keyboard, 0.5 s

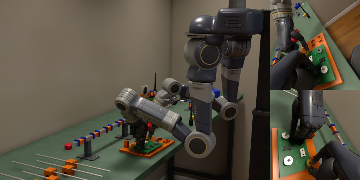R 51 496 1534, 0 100 1, -96 0 -26, 1, tips 18 35 124, 16 58 125, 6 45 63, -10 43 56, -22 42 51. L 26 498 1425, 0 100 1, -37 1 -93, 0, tips 15 -36 124, 16 -59 125, 6 -44 74, -10 -40 66, -21 -39 60. Base. Camera 533, 0 19 98, 100 -1 0

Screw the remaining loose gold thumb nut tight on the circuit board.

R> x1 thumb -4 -6 4 index -1 5 4 middle 0 0 1 ring 0 -1 1 L> r6 z28 thumb 0 5 -1 index 0 -4 0
